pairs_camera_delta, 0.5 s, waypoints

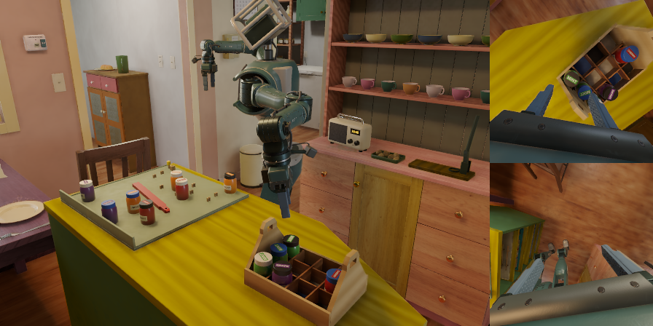R -189 -408 2058, 1 94 34, 22 -34 91, 110. L 106 112 1000, 19 93 31, -13 34 -93, 66. Base. Camera 624, -1 -94 -34

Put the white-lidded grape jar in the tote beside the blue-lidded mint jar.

R: position x=+0 y=+0 z=+0 | L: position x=-94 y=-47 z=+13 rotation rx=+0.0 ry=+19.7 rz=+5.7 | base forward=+0 left=+0 turn_left=+0.0
